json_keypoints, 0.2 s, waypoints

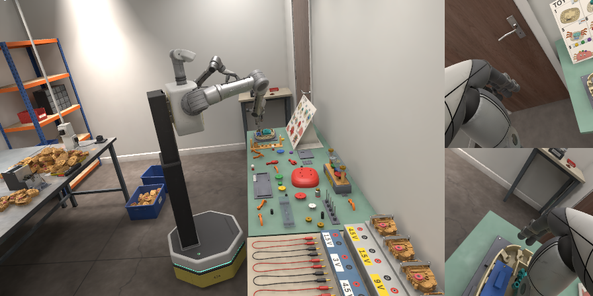R 585 219 94, -4 3 -100, 35 94 2, 104, tips 9 -9 133, 25 113 135, 7 112 136, -11 44 71. L 499 454 378, 0 0 -100, -100 0 0, 104, tips 9 10 133, 25 -112 135, 7 -113 135, -11 -113 131. Base. Camera -144 -1706 807, 20 90 -38, 95 -27 -15
{"right": {"points": [590.0, 215.0, 213.9, 563.2, 161.0, 93.1, 606.3, 276.9, 95.1], "thumb": [8.8, -9.5, 133.1], "index": [25.3, 112.6, 134.6], "middle": [6.7, 112.2, 135.6], "ring": [-10.7, 43.6, 71.0]}, "left": {"points": [499.2, 453.9, 497.6, 437.1, 453.6, 377.7, 560.8, 453.6, 377.4], "thumb": [8.8, 9.9, 133.1], "index": [24.9, -112.5, 134.8], "middle": [6.5, -112.6, 135.3], "ring": [-11.4, -113.2, 131.3]}, "base": [0.0, 0.0, 0.000]}

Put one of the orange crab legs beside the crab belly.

{"right": {"points": [588.2, 209.1, 221.9, 562.3, 160.4, 101.3, 603.5, 265.6, 102.9], "thumb": [9.8, -3.5, 134.1], "index": [25.3, 102.6, 135.6], "middle": [6.7, 103.2, 135.6], "ring": [-10.7, 43.6, 71.1]}, "left": {"points": [499.4, 453.8, 497.4, 437.2, 453.7, 377.6, 560.9, 453.7, 377.2]}, "base": [-0.1, 0.0, 0.000]}
